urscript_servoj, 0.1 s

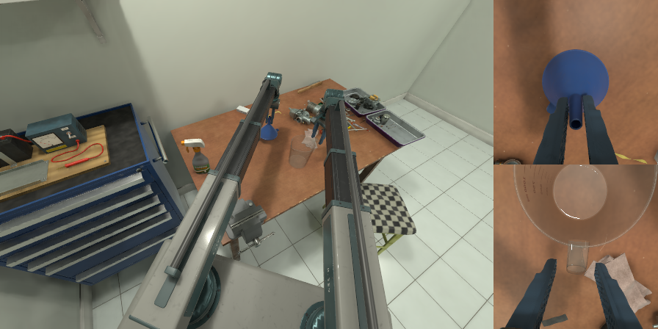R joints -3 161 222 0 -90 49, 835 -123 872, 1 0 -100, 72 70 0, 45. L joints -2 215 237 0 -90 2, 905 142 872, 1 0 -100, 0 100 0, 17. Torso joints 623. Camera 36 21 1568, 60 17 -78, 28 -96 0
servoj([-0.0601, 0.161, 0.222, -0.0017, -1.5635, 0.8610]) # right
rq_move(112) # right
servoj([-0.0338, 0.215, 0.237, -0.0025, -1.5622, 0.0340]) # left
rq_move(201) # left
set_torso([0.623])

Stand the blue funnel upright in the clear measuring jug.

rq_move(226) # left
set_torso([0.650])
